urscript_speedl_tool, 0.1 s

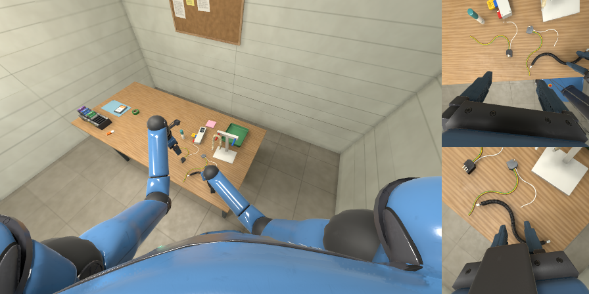R -73 837 383, -13 91 39, 93 -3 37, 37. L -265 668 472, 0 98 18, 71 13 -70, 94. Camera 1746, 0 82 57, 100 0 0

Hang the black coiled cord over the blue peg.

speedl(in_tool([-0.085, -0.025, 0.144, 0.03, 0.03, 0.18]), a=5) # right
rq_move(145) # right
speedl(in_tool([0.000, 0.000, 0.000, 0.00, 0.00, 0.00]), a=5) # left
rq_move(0) # left
